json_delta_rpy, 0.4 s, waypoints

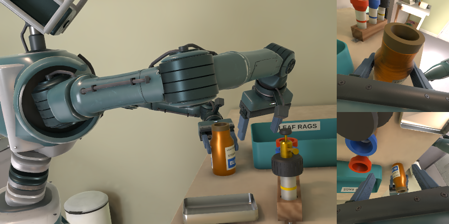R 509 -221 1000, 2 49 -87, -100 0 -2, 83. L 507 -8 900, -24 -91 -35, -97 25 1, 72. Base. Camera 15 -1061 1280, 29 93 -21, 94 -32 -11

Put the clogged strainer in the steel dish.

{"right": {"position": {"x": -2.1, "y": 107.3, "z": 3.3}, "rotation": {"roll": 28.4, "pitch": -0.2, "yaw": -2.9}}, "left": {"position": {"x": -0.3, "y": -0.1, "z": 0.0}, "rotation": {"roll": -0.1, "pitch": -0.1, "yaw": 0.1}, "grip": 0.57}, "base": {"forward": 0.0, "left": 0.1, "turn_left": 0.0}}
